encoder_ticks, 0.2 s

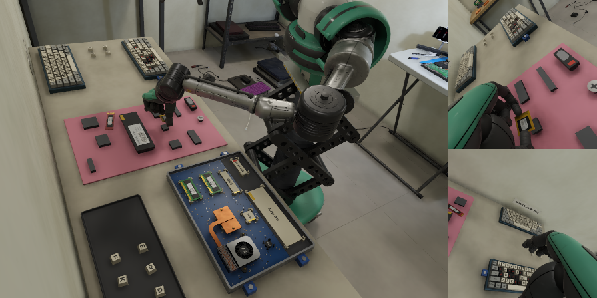R joints 108 41 -70 113 -109 99 -113, 490 -86 290, 0 0 -100, 100 0 0, 96, tips 15 -12 123, 21 106 124, 4 106 125, -13 107 122, -28 104 102. L joints 79 57 -75 89 104 -60 -46, 548 203 42, 0 1 -100, -35 94 1, 13, tips 17 -26 107, 17 -66 108, 6 -44 64, -10 -42 57, -22 -41 52. Torso joints 217. Base. Camera 568 937 620, -21 -71 -67, -98 16 14
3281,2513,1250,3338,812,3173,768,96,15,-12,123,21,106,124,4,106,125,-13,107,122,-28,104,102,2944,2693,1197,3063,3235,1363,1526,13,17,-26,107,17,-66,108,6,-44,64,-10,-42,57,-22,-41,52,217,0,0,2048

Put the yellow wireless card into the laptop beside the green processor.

3281,2514,1250,3339,812,3173,768,96,15,-12,123,21,106,124,4,106,125,-13,107,122,-28,104,102,2958,2698,1205,3071,3236,1345,1541,0,17,-33,104,18,-60,105,6,-44,64,-10,-43,56,-22,-42,52,217,0,0,2048
